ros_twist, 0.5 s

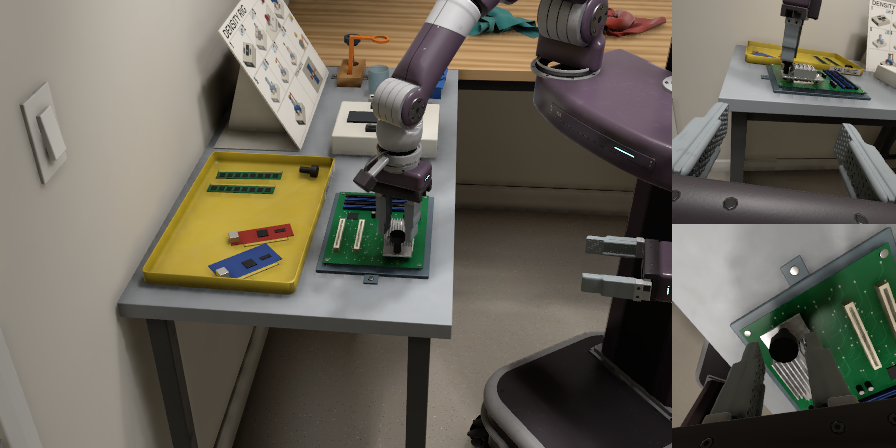R 526 -32 878, 0 0 -100, 56 -83 0, 37. L 316 194 874, 70 -71 -7, -71 -70 -2, 94. Base. Camera 1089 894 1609, -36 -75 -55, -89 46 -3

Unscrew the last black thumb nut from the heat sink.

right_twist: {linear: {x: -0.001, y: 0.000, z: -0.019}, angular: {x: 0.00, y: 0.00, z: 0.00}}
right_gripper: {position: 0.037}
left_twist: {linear: {x: 0.000, y: 0.000, z: 0.000}, angular: {x: 0.00, y: 0.00, z: 0.00}}
left_gripper: {position: 0.094}
cmd_vel: {linear: {x: 0.000, y: 0.000}, angular: {z: 0.000}}
